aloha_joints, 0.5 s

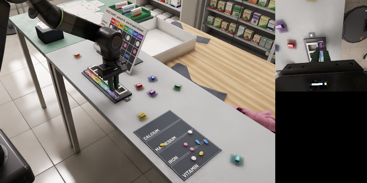R joints -1 45 81 0 54 98, 594 -53 58, 0 -1 -100, -99 10 0, 12. Torso joints 461. Base. Camera 80 -722 729, 54 55 -64, 71 -70 -1
[-0.025, 0.782, 1.411, -0.008, 0.950, 1.704, 0.11, 0.461, 0.000, 0.000, 0.000]

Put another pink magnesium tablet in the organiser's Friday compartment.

[-0.138, 0.888, 1.255, -0.003, 0.998, 1.814, 0.09, 0.461, 0.000, 0.000, 0.000]
